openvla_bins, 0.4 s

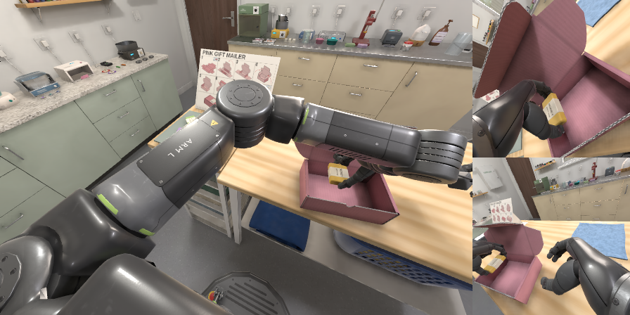R 556 61 390, -75 29 60, 25 -72 65, 42, tips 15 18 124, 24 75 126, 6 75 125, -10 40 66, -21 39 60. L 305 48 478, -23 60 77, -31 70 -64, 67, tips 15 -8 124, 24 -90 125, 7 -90 125, -10 -43 56, -22 -42 51. Base. Head 24 44. Camera 1355, -3 -68 -73

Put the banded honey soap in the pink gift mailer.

128 128 128 128 128 128 113 128 128 128 128 128 128 128 128 128 128 128 128 128 128 128 130 167 172 128 128 128 138 128 130 129 128 128 128 128 128 128 128 128 128 128 128 128 128 128 128 128 128
